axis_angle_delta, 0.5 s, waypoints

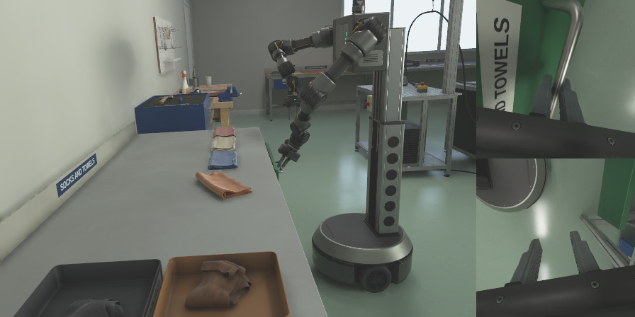R 354 -188 903, -2 7 -100, 98 21 0, 40. L 476 57 680, 56 0 -83, -83 0 -56, 12. Base. Camera 736 2097 1321, -2 -96 -27, -100 3 -5

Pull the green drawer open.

right position: 0.0 0.0 0.0
left position: -0.9 0.0 -0.1; rotation: -0.38 0.91 -0.19 0.2; gripper: 0.0
base: 0.0 0.0 0.0
